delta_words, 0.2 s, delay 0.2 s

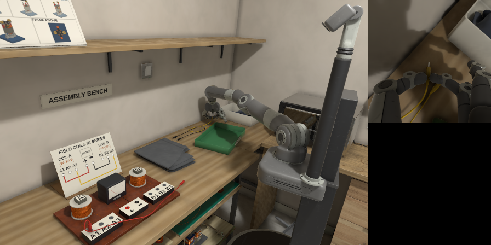R 260 710 1973, 14 88 45, 99 -12 -6, 4, tips 0 -18 157, 30 98 175, 0 10 160, -30 101 174. Base. Camera 743, 2 36 93, 100 -5 0

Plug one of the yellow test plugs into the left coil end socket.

R up 2 tipaway 0 close 4t500506496i500495502m500490494r500495502 B500500500
